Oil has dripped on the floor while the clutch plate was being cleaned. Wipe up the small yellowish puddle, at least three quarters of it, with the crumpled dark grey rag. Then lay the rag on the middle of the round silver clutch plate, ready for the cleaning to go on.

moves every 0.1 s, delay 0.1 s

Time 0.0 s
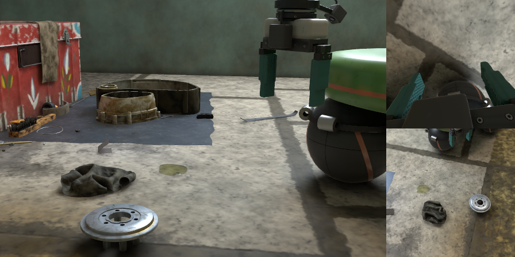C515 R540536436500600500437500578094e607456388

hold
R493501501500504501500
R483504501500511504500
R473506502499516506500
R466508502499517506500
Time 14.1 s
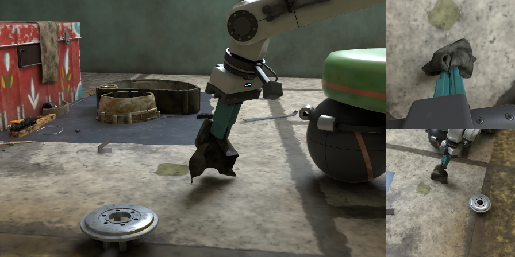C515 R512556454476593526573500568004e588470391

hold
hold
R494513507
R487526514
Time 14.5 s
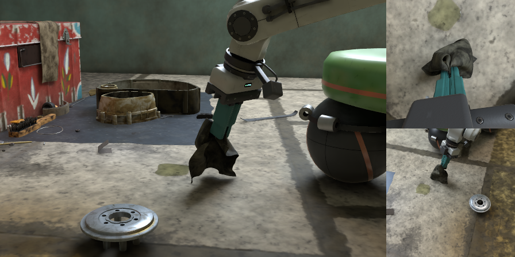C515 R512556454476593526573500568004e588470391

R483532517
R483533518
R482533520
R482531520
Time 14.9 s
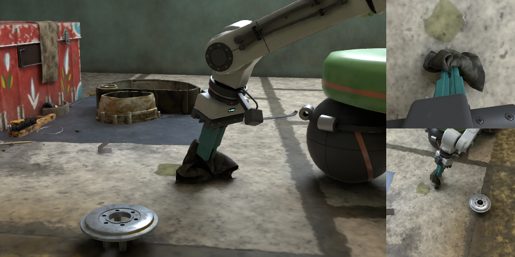C515 R505570461476593526573500568004e574472395

R482525519
R484518516
R485509507
R487503497
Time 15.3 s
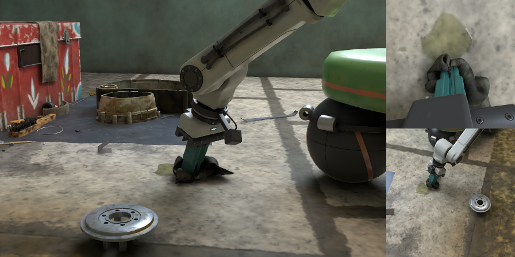C515 R497580469476593526573500568004e553471402

R487500492
R488500493
R495500500
R505500508
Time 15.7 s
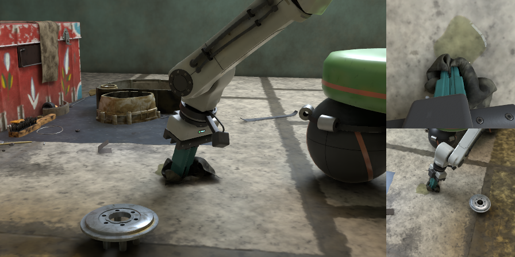C515 R492580466476593526573500568004e548470403

R513500517
R518500521
R516500519
R511500514
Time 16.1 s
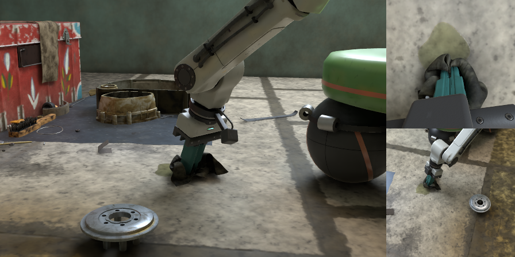C515 R498580473476593526573500568004e547470405

R500500505
R491500496
R482499488
R478499484
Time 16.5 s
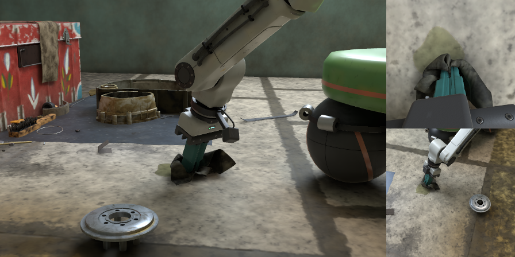C515 R497580474476593526573500568004e546469407

R480500486
R486500490
R496500499
R504500509
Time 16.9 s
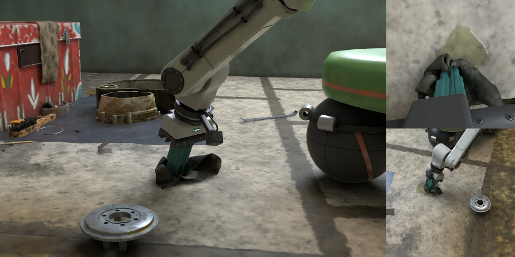C515 R490580469476593526573500568004e543469406

R513500517
R517500521
R516500519
R511499514
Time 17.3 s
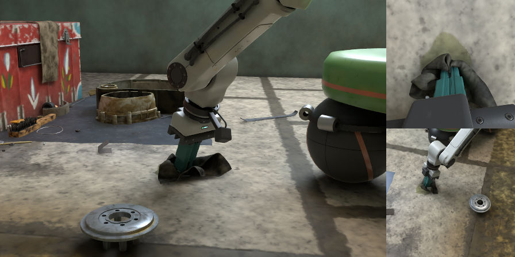C515 R495580476476593526573500568004e542468409

R501499505
R491499496
R482500488
R478500484
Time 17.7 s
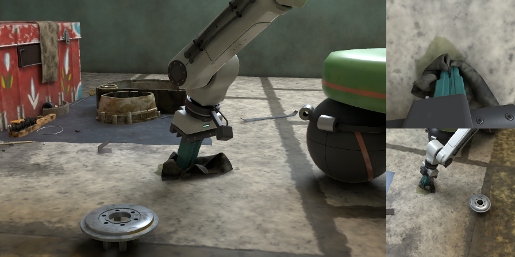C515 R494580477476593526573500568004e541467410

R479500486
R486500490
R496500500
R505500509
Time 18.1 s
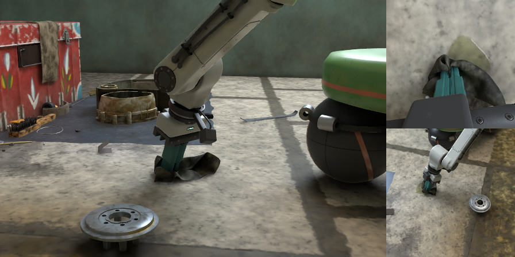C515 R487580472476593526573500568004e537466409

R513500517
R518500521
R516499519
R510499514
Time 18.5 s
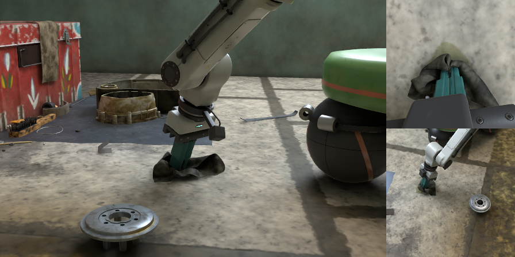C515 R493580479476593526573500568004e537465413

R500499505
R491500496
R483500488
R479500483
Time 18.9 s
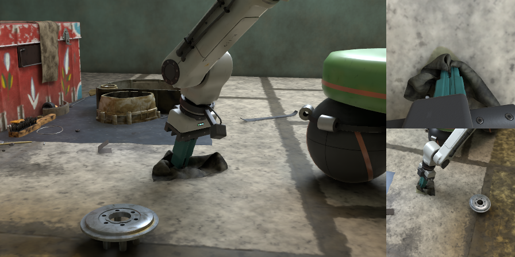C515 R491580480476593526573500568004e536465415

R479499485
R485500490
R495500500
R505500509
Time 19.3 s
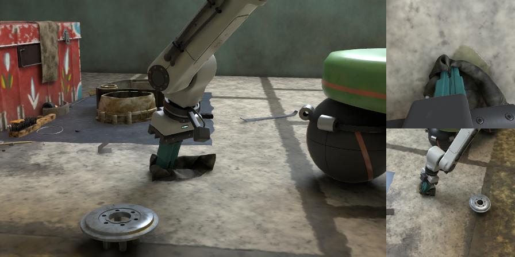C515 R484580475476593526573500568004e532463414

R513500517
R518500521
R516499519
R511499514
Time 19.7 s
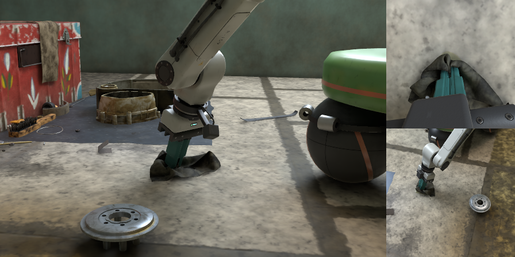C515 R490580482476593526573500568004e532462419

R500500505
R491500496
R483499488
R478498483
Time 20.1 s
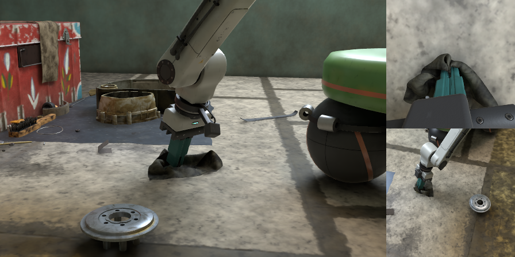C515 R489580483476593526573500568004e530460423

R480493484499500501500
R493488490498500500500e510513470
R502485494e516514470
R504484495498500499500
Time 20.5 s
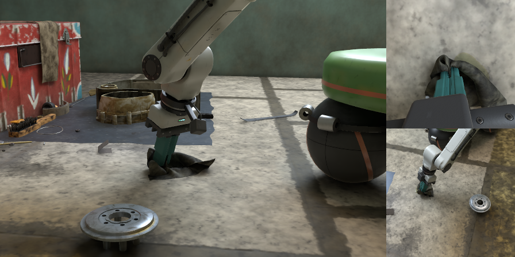C515 R483577478476594525573501568004e530462415

R501480493498500499500
R499471488496500499500
R499462483495500499500
R499457479495500499500
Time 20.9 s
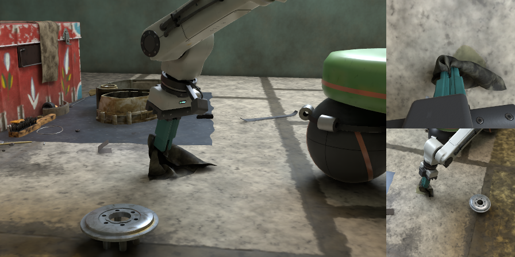C515 R484567473477595521573503568004e540468405

R498456475495499499500
R498460469495499498500
R497465463494500498500
R497472458494500498500
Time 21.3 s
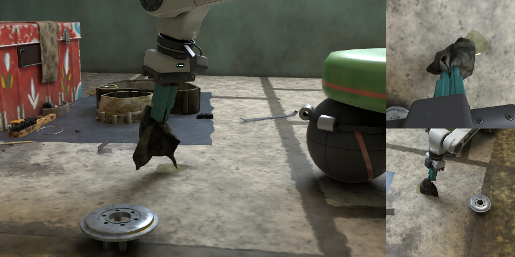C515 R483549462479597514573506569004e554471399

R497479454494500499500
R497486451495500499500
R497491451495500499500
R497494457494499498500
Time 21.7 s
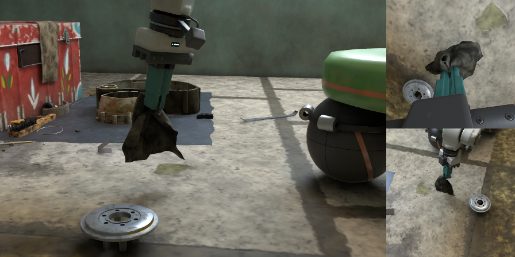C515 R482541443481598507572509568004e565472398

R498495465494499498500
R498497480
hold
hold
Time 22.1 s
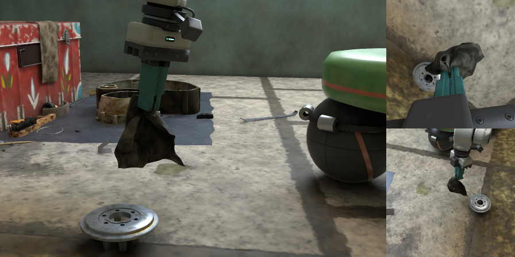C515 R481539431483598501572512568004e569472398

R500500500
hold
hold
hold
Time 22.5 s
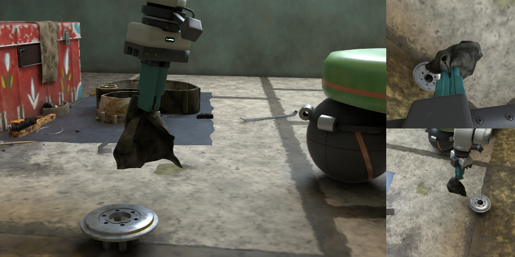C515 R481539431483598501572512568004e569472398

hold
hold
hold
hold
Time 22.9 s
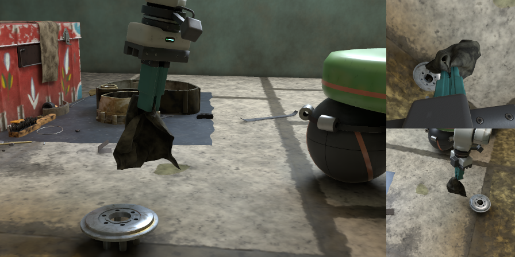C515 R481539431483598501572512568004e569472398

hold
hold
hold
hold
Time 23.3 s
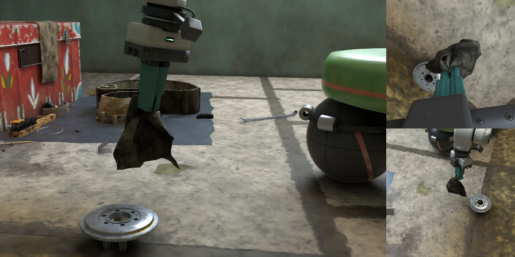C515 R481539431483598501572512568004e569472398

hold
hold
hold
Re498501495
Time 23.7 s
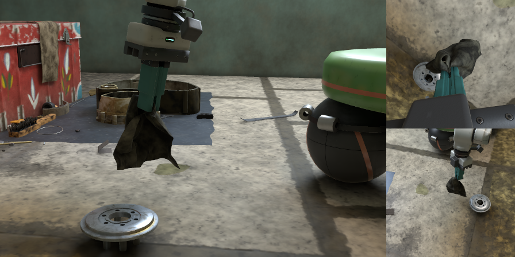C515 R481539431483598501572512568004e569472398

hold
Re497500494
hold
Re497500495
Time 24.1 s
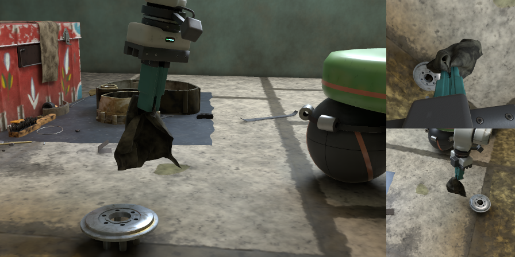C515 R481539431483598501572512568004e568472396

hold
hold
Re498500495
hold
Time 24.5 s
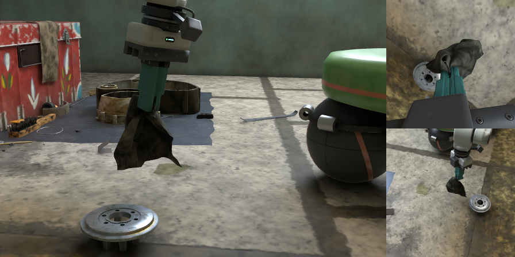C515 R481539431483598501572512568004e567472395

Re497500494
hold
hold
R504501506503493500500e498500495
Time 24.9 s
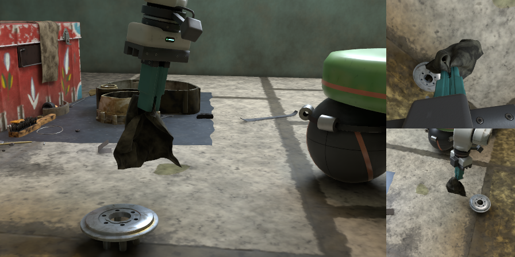C515 R481539431483598501572512568004e566472393

R509502514506486499500
R513503520507483499500
R514503522507482498500
R516503526508482498500
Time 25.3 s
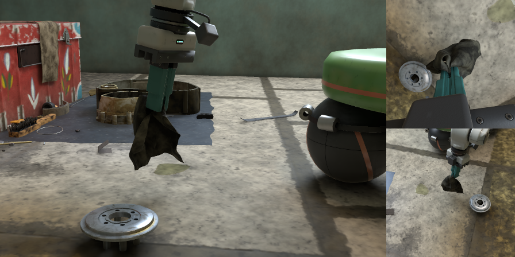C515 R485540437483598505558505582004e567472391

R517503528508482499500
R518504529507482499500
R518504529507482498500
R518504528508482498500
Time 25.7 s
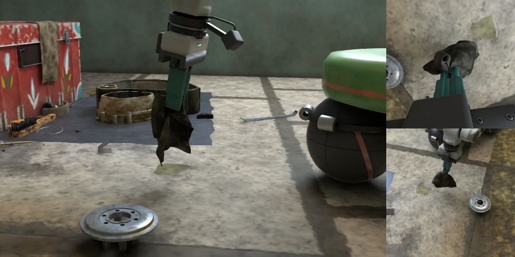C515 R492542448483598511534495594004e568472391

R518504528508482498500
R516505529508482498500
R514506530508482499500
R512506530508482499500
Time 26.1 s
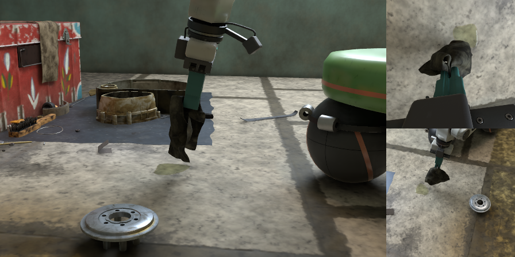C515 R499544460482597518509483598004e569472392

R511507530507482498500
R509507531507482498500
R508508531508482499500
R506509531508482499500
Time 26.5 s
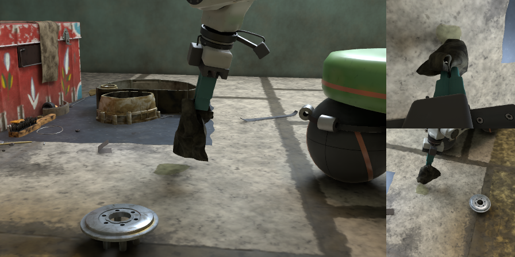C515 R504547473479595523483474595004e567472395

R505510531508481498500
R502510532508481498500
R501510531507482499500
R500510529507482499500
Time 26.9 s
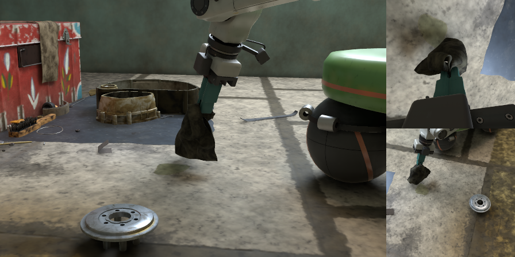C515 R505552486474593527458464584004e562472400

R499509526508482498500
R499508523508482498500
R498508517507483498500
R494516504505489499500
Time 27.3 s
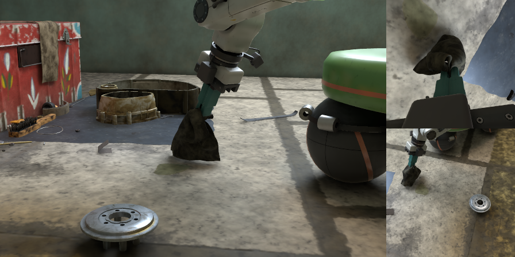C515 R505556497469591529438458566004e555471408

R488525490e496498506
R484532482
R484533481
R481533479
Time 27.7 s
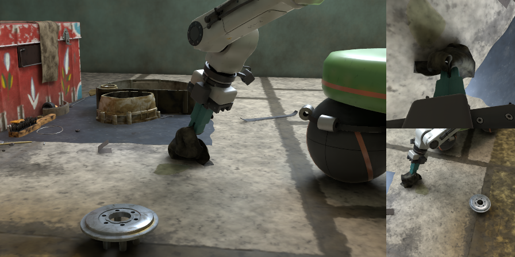C515 R500567493468590530434456560004e552470411

R482532479
R482525480
R485518482
R493510485
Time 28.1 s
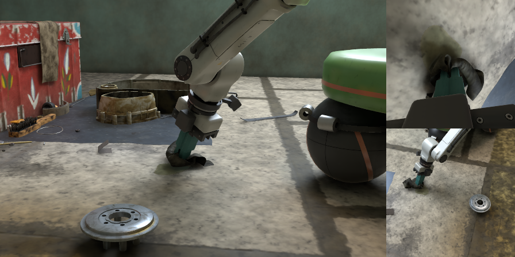C515 R492578485468590530434456560004e544467416

R501504488
R506501489
R506500491
R501500496
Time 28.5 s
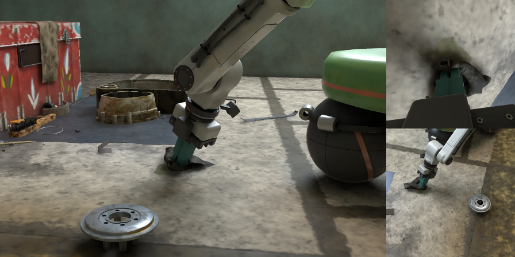C515 R492580480467590530434456560004e544467414

R495500502
R488500507
R484500510
R484500510
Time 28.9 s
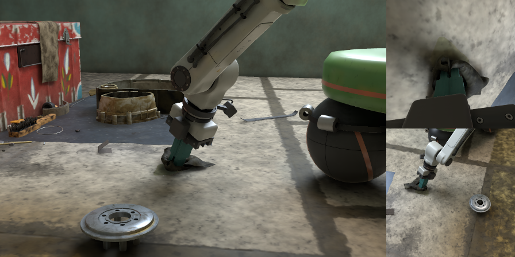C515 R489580481467590530434456560004e542466415

R489500506
R496500499
R503500493
R510500488
